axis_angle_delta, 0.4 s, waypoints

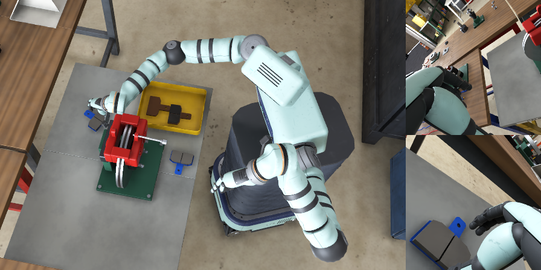R 707 -250 52, 3 -3 -100, 67 -75 4, 58, tips 12 4 105, 18 74 106, 3 74 105. L 376 291 490, 0 0 -100, -100 0 0, 60, tips 13 11 103, 13 -88 104, 5 -36 64. Base. Camera 622 639 1628, -17 -41 -90, -97 24 7

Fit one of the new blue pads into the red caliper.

right position: 0.3 0.3 -2.7; rotation: 0.60 -0.28 0.75 0.7; gripper: 5.8; thumb: 0.0 0.0 0.0; middle: 0.0 0.1 0.0
left position: 0.0 0.0 0.0; rotation: 0.93 0.38 0.01 0.1; gripper: 6.0; thumb: 0.0 0.0 0.0; index: 0.1 -0.1 0.0; middle: 0.0 0.0 -0.1
base: 0.0 0.0 0.0
